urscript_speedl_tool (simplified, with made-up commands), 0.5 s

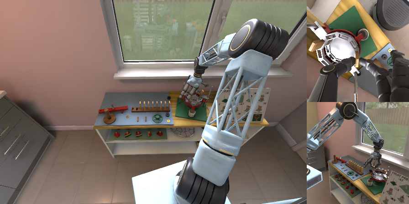R 318 712 771, -4 100 -5, -74 -7 -67, 4, tips 0 -17 175, 30 101 174, 0 11 177, -30 108 170. Camera 919, 0 72 69, 100 0 0

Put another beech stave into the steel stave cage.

speedl(in_tool([-0.001, -0.001, 0.023, 0.01, -0.01, 0.00]), a=5)
rq_move(255)
set_thumb([0.000, 0.000, 0.000])
set_index([0.000, 0.000, 0.000])
set_middle([0.000, 0.000, 0.000])
set_ring([0.000, 0.000, 0.000])
